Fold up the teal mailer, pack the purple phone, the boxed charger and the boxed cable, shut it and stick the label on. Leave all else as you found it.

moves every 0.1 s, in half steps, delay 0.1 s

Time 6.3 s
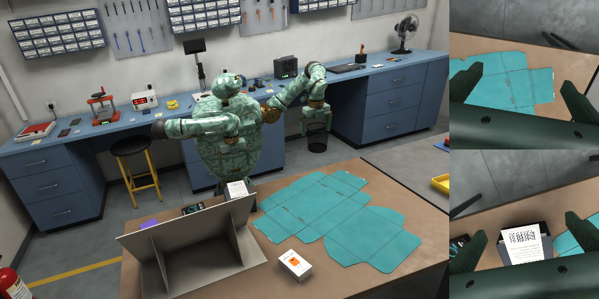C527 R489661515499600501598501518110e418605520 L586643541499600500598501519109e604587612

hold
B501501501
B503503504
L500500500 B507507508
B510510511
R503500501 B513513515
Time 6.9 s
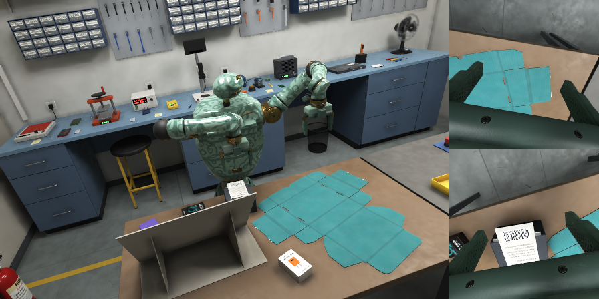C527 R493661514499600501598500520110e421605518 L589642541499600500598501520109e606587612

B516516518
B519519521
L503500501 B520521523
B522523525
B523524526
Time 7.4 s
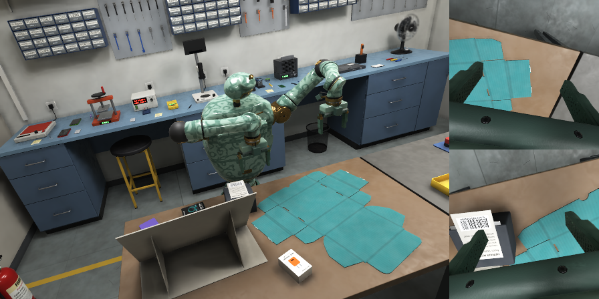C527 R514661508499600501596501527110e439605508 L607643543499600500596501528109e617587614

B523524527
B523524527
B523524526
B523523525
B521522524
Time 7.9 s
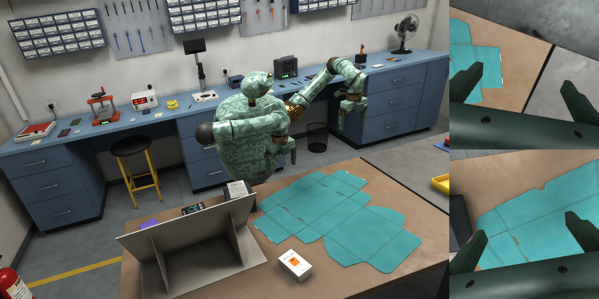C527 R541661502499600501593501537110e467605495 L631643546499600499593501537109e633587618

B519520522
B517518520
R498498501 B515515517
B512512513
B508508509
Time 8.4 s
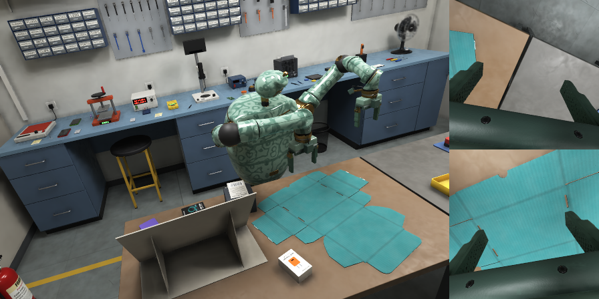C527 R562661500499600500590501544110e490605486 L648643551499600499590501544109e646587623

B505505506
hold
hold
hold
hold
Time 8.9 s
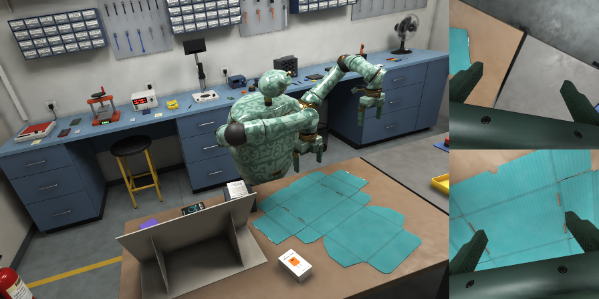C527 R566661500499600500589501545110e496605485 L651643552499600499589501545109e649587624

hold
hold
R498492501 L498492501e492488502
R499478503e497476508 L497478504e486470503
R497462504e496458515 L498462505e487456504
R497450504497500499500e495448518 L498450505497500499500e487448504
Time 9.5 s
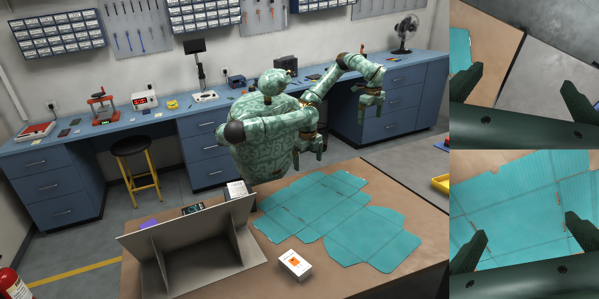C527 R566658500499600501589501545110e496603486 L651639552499600499589501545109e647584624

R499444503e496446520 L497444504e493454504
R500452500e497452517 L498452501e493454499
R500460500e498456514 L502460499e492452497
R500460500e498456514 L500458500e494452496
R500456500e499452516 L499456498500500500500e494452496
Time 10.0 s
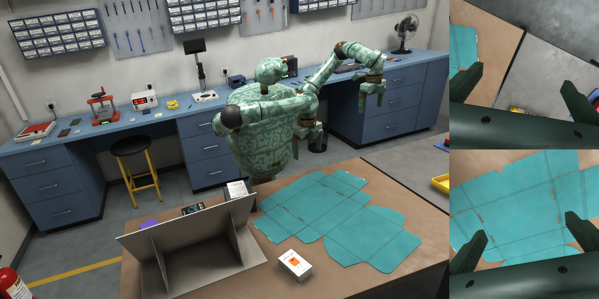C527 R566644500499600500589501545110e495589491 L651626552499600499589501545109e644571625

R500460500e498456514 L500460500e493454495
R499472498502500499500e500464509 L502472499e497460495
R501488497e500480504 L501488497502500499500e502478495
Le503494496
hold
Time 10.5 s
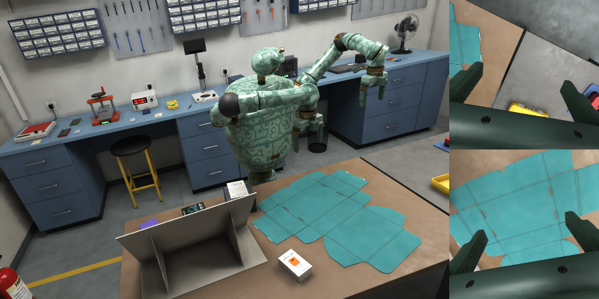C527 R566637500499600501589500545110e494579494 L651619552500600500589501545109e644560624

hold
hold
R489514505525518497500 L512508519496494497500e520524526
R481532507549536491500 L527522536493488495500e529542550
R479538504559544489500 L531530545493486495500e526546561
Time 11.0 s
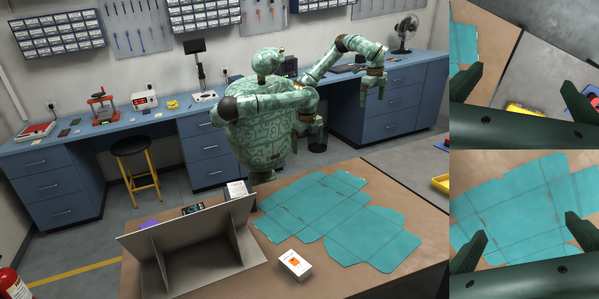C527 R565640500502599513593494536110e493582492 L653621554501600498588500548109e645562626

R479532504562548489500 L528532547493488495500
R480526501564552490500 L521538547491488495500
R482524495564556490500 L518546545488488499500
R482520487565560492500 L511556539487492502500
R483516479564562495500 L503562532486494503500
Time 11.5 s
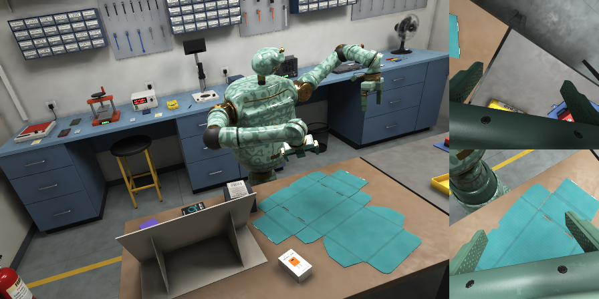C527 R560648500529576559596480479110e476605484 L659632566504599488582503558109e652578643

R484514472564564498500 L489566519485498505500
R482512464565568501500 L477570503484502508500
R481510453568570502500 L466568486487508509500
R480512447569570504500e428544531 L459560471487512511500
R481514440569570508500e435528530 L455554460490514512500
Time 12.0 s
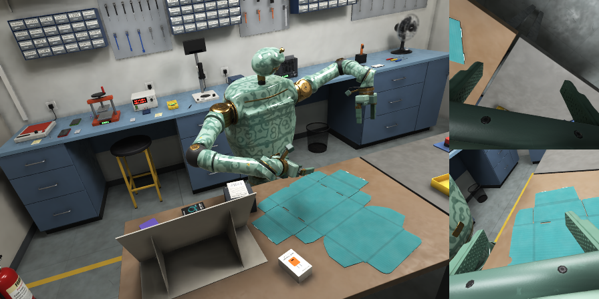C527 R555652490570536562561513422110e455625489 L654650566497597474583517554109e655598653

R481514436572570509500 L455548451491518509500
R481516434574570510500 L456542444495520507500
R480518432575568512500 L456534439498522505500e525624420
R483520435577566511500 L459530435502522504500
R489522441579564510500 L464526431504522500500
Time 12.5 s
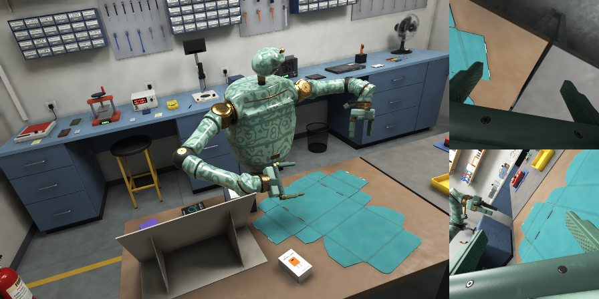C527 R550656472596516522504572431110e439630497 L642661552485594471589526537109e661622640

R494524447581564511500 L465524430510522497500
R499526453582562508500 L469520428513520494500
R505528462582562508500 L471518427514520493500
R513528467582562508500 L476516429515518490500
R518528473580564509500 L481514429517512489500
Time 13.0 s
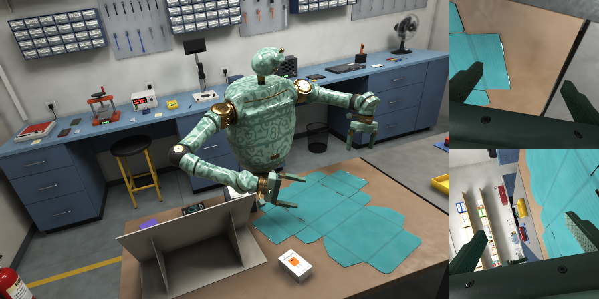C527 R550664459594526479475596509110e435628499 L633667532484598485596519521109e661639609

R519530479577564511500e547466468 L481514429517508489500
R519532479572568514500e555472466 L481514429517504489500
R517532480568570515500 L481512431514498488500
R509528473561574519500 L481512431513492489500
R502526468554576524500 L481512434509488491500
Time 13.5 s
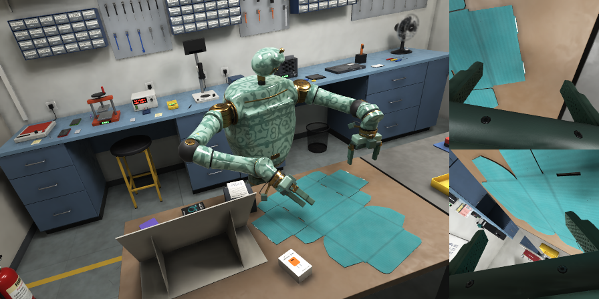C527 R555673453566560455496562578110e448619490 L628671512494600502598506519109e653636581

R492522462547576528500e600460473 L475514436506484495500e449500434
R484518459545576527500e601458479 L473516437503480496500e446504440
R480514463546574524500 L472516438498478496500e449502447
R477510471546570522500 L469518442496476497500e450506453
R479510481550566515500 L468518444494474501500
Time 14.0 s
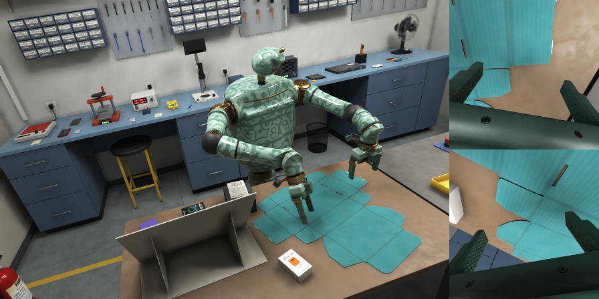C527 R552679443516591461545528584110e474610484 L621675494498600506594499534109e639634562

R484508490550562506500 L469518446492474502500
R490508498550556497500 L470518448488476504500
R494510501547550492500 L472522452487478502500
R496528496530530494500 L480536465492486502500e464522486
R496542488 L493548481e472526494
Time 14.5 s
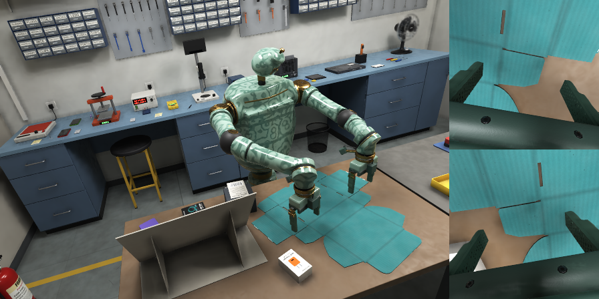C527 R548683440503600502583496555110e493614485 L613681479497600498584504553109e624636552

R498532492500502500500 L501536493
hold
hold
hold
hold
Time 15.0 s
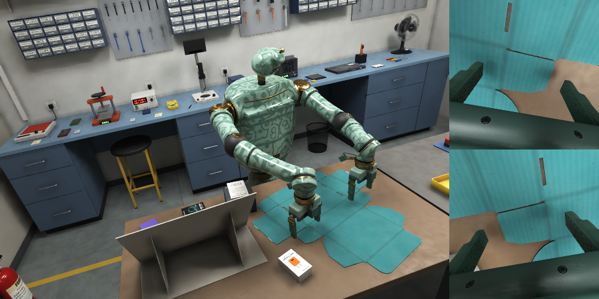C527 R548687439503600502584496555110e494617485 L613686478496600497584504554109e623638552

L500500500
R501508502 L496506502
R505524502 L490518503
R509532505 L487528500
R509530505 L489530496
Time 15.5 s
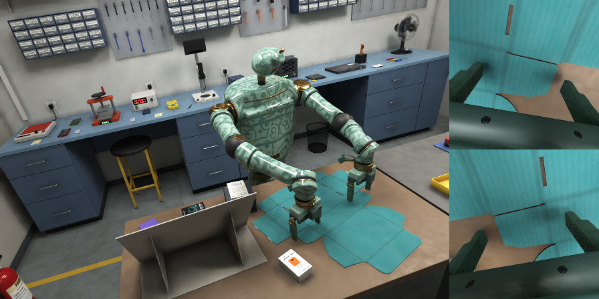C527 R549692439503600503584496555110e496620486 L611689478496600497584505554109e622640552

R507522505 L492522497
hold
hold
hold
R512504510 L488502495
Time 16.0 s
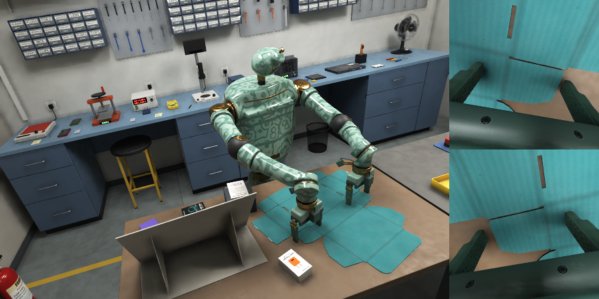C527 R550693439502600501584498555110e497621486 L610691478497600497584504554109e620641551

R521498514 L482498491
R522498518 L493498495
R522498518501504497500 L513498503498504501500
R536498531501508497500 L529498510499508503500
R545498542503508496500 L544498516499510503500
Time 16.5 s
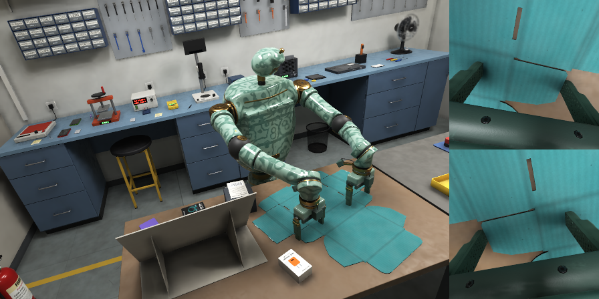C527 R554693443502600501585498552110e499620486 L613691478497600498585504552109e621641552

R552498546503510496500 L551498517499510503500
R551498544501510497500e523488506 L550498515499510503500
R540498536501508497500 L537498511498508501500
R526498525 L521496507498506501500
R508494512503502496500 L514492506
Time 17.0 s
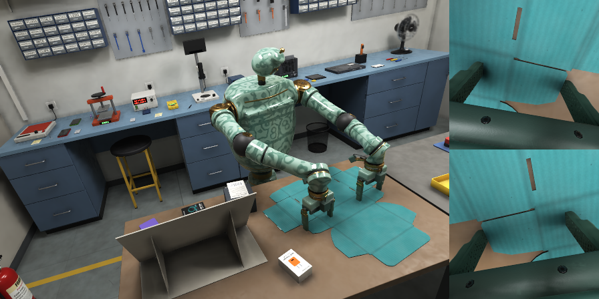C527 R563693451502600501589498545110e503618487 L624691482497600498589504545109e627641555

R492488502 L513488509
R485478501 L511478513
R484470512 L501472520
R476472541500500500500 L484472544
R460482569 L470480571
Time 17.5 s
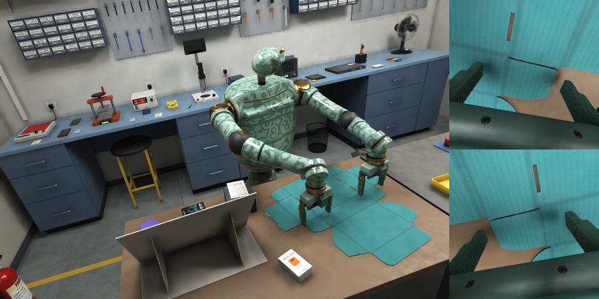C527 R561688454504600502589496545110e499615486 L626686485496600497589505545109e631641558

R452490588 L458492590
R448498597 L451500600
R447504600e437472500 L450504603
R448504602 L451504604
R448502602501500502500 L452502602
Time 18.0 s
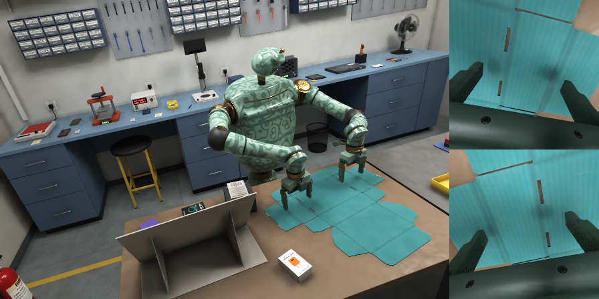C527 R548687478504600501589496545110e480607484 L614685510496600497589505545109e645646575

R450502596 L454502596e527502549
R460504576 L462502577
R473502549 L474502551
R486502525 L486502527
hold
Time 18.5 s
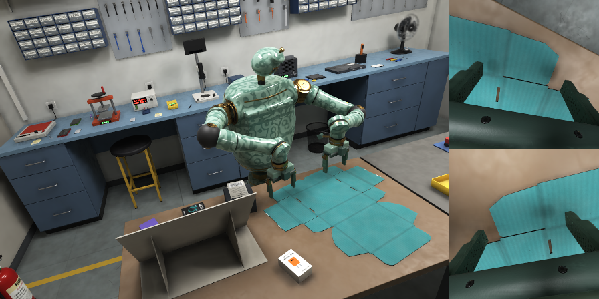C527 R537687498504600501589496545110e470603485 L604686531496600497589505545109e652646587

hold
hold
Le505488497
Le513464496
Le519446493
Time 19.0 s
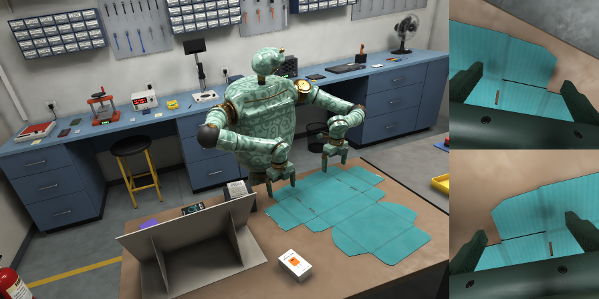C527 R537688498503600502589496545110e470603485 L604686531496600498589505545109e653645587

L500498500e518440491
Le516438492
Le512438492
L500496500e509438491
Le505446491
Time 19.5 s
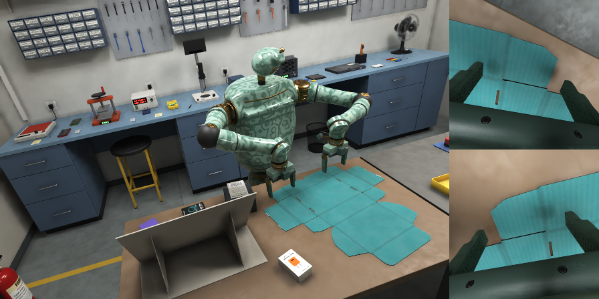C527 R537688498503600502589496545110e470603485 L604686531496600498589505544109e657629585

L500498500
hold
hold
Re495516498
Re483540497
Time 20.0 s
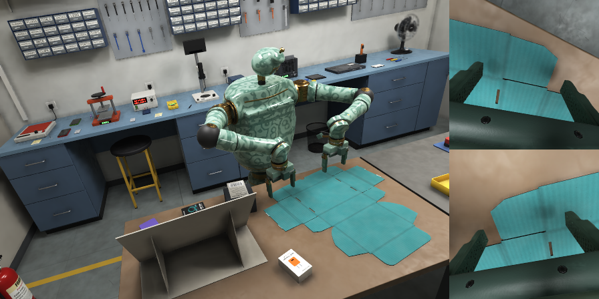C527 R537688498503600502589496545110e470603485 L604686531496600498589505544109e657622583

Re479558499
Re480558501
R499500503e486560503
R501500502e487560504
Re492554506
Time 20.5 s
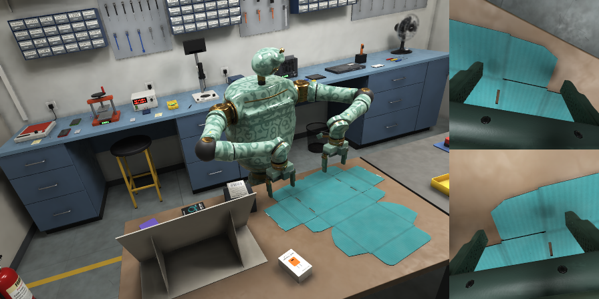C527 R537687498503600502589496545110e466617485 L604686531496600498590505544109e657622583

hold
hold
hold
R502514499 L496516502499498498500
R504528496 L492530502
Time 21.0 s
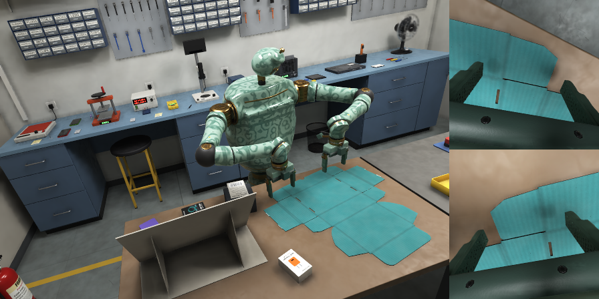C527 R538688498503600502589496545110e465624486 L604686531496600498589505545109e657622583

R506530499500498500500 L491532500
R505526502 L493526499
R504514503 L496514500
R502512504501500497500
hold
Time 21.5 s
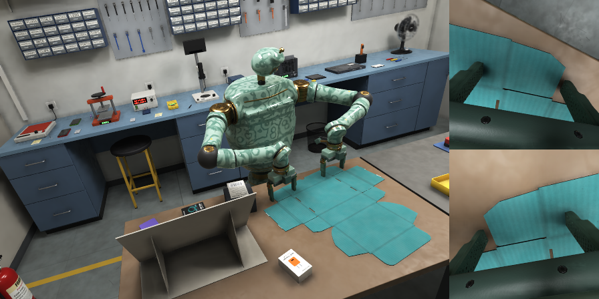C527 R538693498502600501589497546110e467627486 L603692531497600498589504545109e656626582

hold
R511508508 L489508496
R519504511 L483506493
R516498510 L483500493
R509488505 L491490495
R509476505502500495500 L494478496498500501500
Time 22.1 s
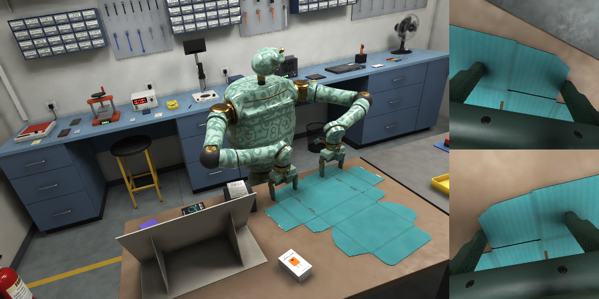C527 R540693499502600501589497546110e469627486 L601692530497600498589504545109e655626580

R508466507 L489468496497500504500
R512464510504500494500 L485464496496500506500
R516466510504500494500 L483464493496500506500
R516474510504500494500 L483472493
R513486509 L486486494
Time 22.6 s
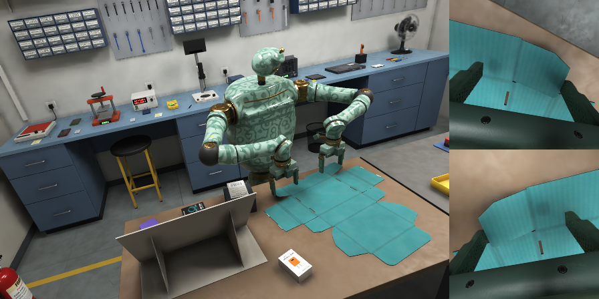C527 R542685499504600502589495545110e469622485 L600684529496600497589505545109e655621579

R499512503500500500500 L498512501500500500500
R487534495498500505500 L512536507503500496500
R486542494502498499500 L515542508499500503500
R488532495505500491500 L512532507495500509500
R493516499503500492500 L505514506
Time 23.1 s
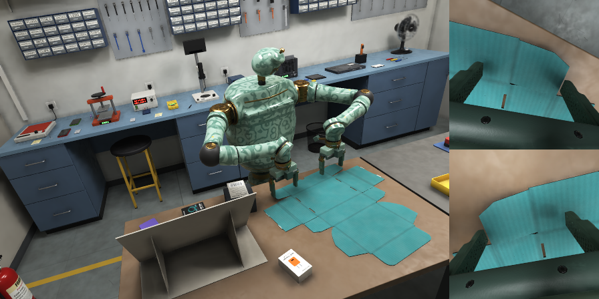C527 R540689498503600502589497546110e468624485 L601688530497600498589503545109e655623580

L502504504
L500500500498500501500
L500500500
hold
hold
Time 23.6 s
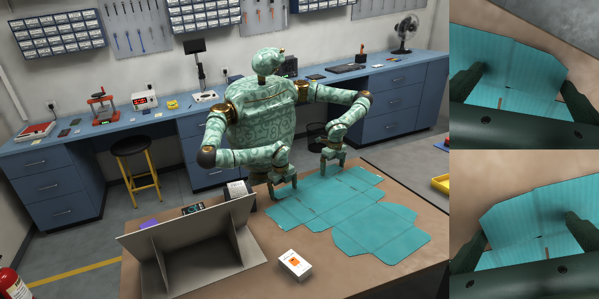C527 R540691498506600503589493546110e465627486 L602690530494600496589507545109e657626583

hold
R505502502 L492502497
R512502505501500497500 L484502495499500503500
R512484507505500488500 L483484493495500512500
R513460509512500479500 L485460492490500521500
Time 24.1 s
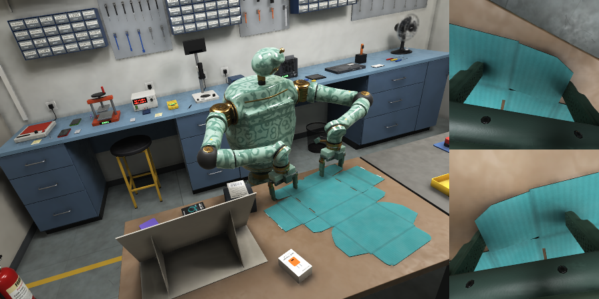C527 R541691498507600504589492546110e466627486 L600691530493600496589508545109e656626582

R521444514514500471500 L477446489485500528500
R527440518517498467500 L471440487483500533500
R531444518517498467500 L468442485483500533500
R533446517514500471475 L468448485484500530475
R525464514510500479500 L474466488490500521500
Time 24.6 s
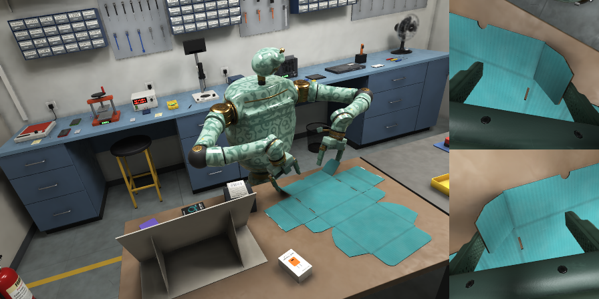C527 R547677502533593517583463543110e457626488 L594676526467593483583537542109e660625590

R518484509505500491460 L482484491495500509460
R518504509501500502470 L479504488501500497470
R524518513495500509466 L476518487505500491472
R525530514493500512500e551516490 L476528487505500488500
R525536514493500512500e550518493 L476536487505500488500
